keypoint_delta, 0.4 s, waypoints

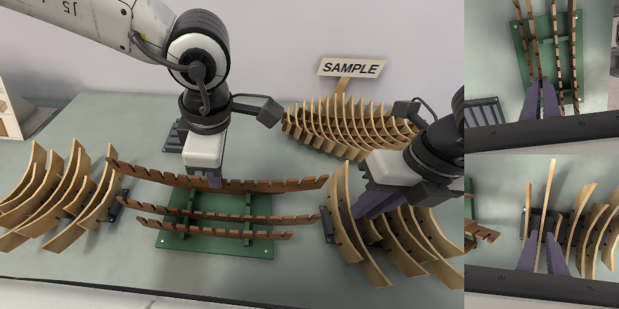R 269 380 155, 0 100 0, 100 0 -9, 17. L -34 347 210, 0 100 1, -9 1 -100, 5. Base. Camera 467, 0 78 63, 100 0 0

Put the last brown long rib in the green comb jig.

R500500501500500500500500500 L504550492500500501500500491 B500500500
